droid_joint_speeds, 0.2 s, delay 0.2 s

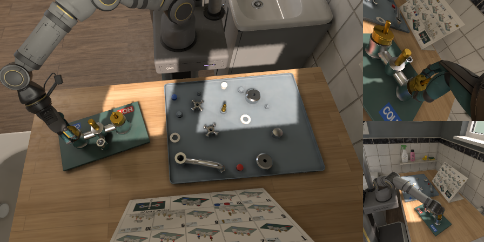R joints 66 52 22 60 22 65 -89, 451 -369 934, 0 1 -100, 89 46 0, 37, tips 13 14 104, 20 63 106, 5 63 105. Torso joints 538. Base. Camera 747 -16 1600, -42 0 -91, 7 100 -3

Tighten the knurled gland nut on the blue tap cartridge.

[-0.22, -0.82, -0.37, 1.28, 0.34, -1.59, 1.44, 0.75, 0.000, 0.000, 0.000, 0.000, -0.007, -0.003, 0.000, 0.000, 0.000, 0.000, 0.000, 0.000, 0.00]
